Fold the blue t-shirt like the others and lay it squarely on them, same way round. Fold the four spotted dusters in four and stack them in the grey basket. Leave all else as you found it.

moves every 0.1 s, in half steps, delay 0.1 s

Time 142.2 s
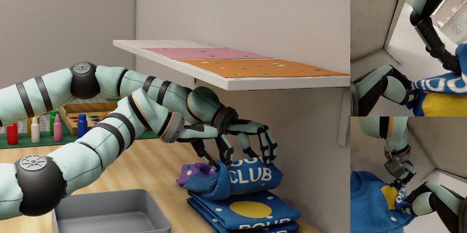C513 R526580490543590502590457504001t511534605i517547606m502549604e449567424 L553580500545585471429553546003t515475605i519459605m503460605e447545540

R507514474499502512500 L506514477506500508500
R508516476499504512500 L508514476507500510500
R506516477499504512500 L508514476507500510500
R506514477499502512500 L506516477506500508500
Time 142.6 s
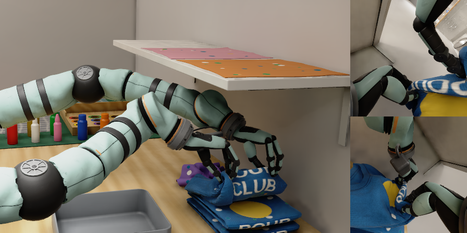C513 R528585485535594501594465502001t511534605i517547606m502549604e449567423 L555584495538589475426546549003t515475605i518459605m503460605e450546532

R506514477499502512500 L506516477505502509500
R502514478500504509500 L505514479505502509500
R502514481499504507500 L502510481505500506500
R500508487499502507500 L497506486505500504500
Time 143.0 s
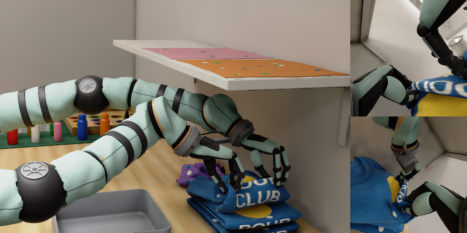C513 R530589481528596500596472500001t511534605i517547606m502549604e449568423 L557589491533592478424539552003t515475605i518459605m503460605e453551523

R498502492 L495502491
R497498495
hold
hold
hold
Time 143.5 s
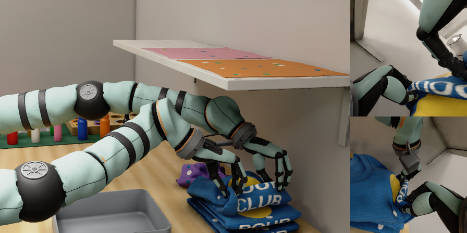C513 R531589480526597500597474500001t511534605i517547606m502549604e449568423 L557589490532592479424538552003t515475605i518459605m503460605e454552521

R495498494 L494496497
Rt505528485i499481490m502493496 L494496497499500498500t502468486i497518490m501507495
R497498495500502500500t503509495i500495496m501501499 L493496495t499485495i499499499m500495499
R497496495t501490499i500510499m501509500 L493496495498500496500t498502499i500486500m501486500
R495496494500502500500t501485500i500512500m500510501 Lt498507500i500483500m500483500e501516506
